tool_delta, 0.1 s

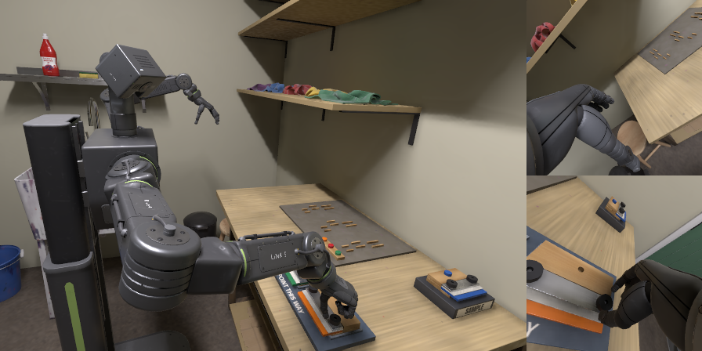R 197 493 513, 0 100 -1, 100 0 5, 22, tips 13 16 104, 13 63 105, 6 36 62, -8 34 55, -18 33 50. L -253 187 1323, 0 100 0, -92 0 -39, 81, tips 13 10 103, 18 -89 104, 3 -90 105, -11 -90 102, -24 -88 86. Base. Camera 559, 2 31 95, 100 -6 0

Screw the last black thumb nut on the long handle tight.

R499500471t500500500i500500500m500500500r500500500l500500500 L500500500500500500500 B500500500
